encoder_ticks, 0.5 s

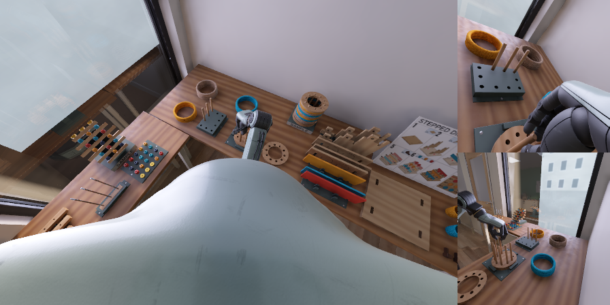R joints 11 8 112 18 -87 -27, 591 -19 977, 0 0 -100, 94 34 0, 16, tips 19 38 149, 31 74 150, 8 74 150, -13 48 79. Torso joints 753. Base. Head 5 64. Camera 92 6 1712, 43 4 -90, 9 -100 0
2177,2140,3317,2258,1056,1743,16,19,38,149,31,74,150,8,74,150,-13,48,79,753,0,0,2048,2109,2777

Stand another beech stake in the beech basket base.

2155,2177,3338,2246,1007,1778,16,19,38,149,31,74,150,8,73,150,-13,48,79,753,0,0,2048,2109,2777
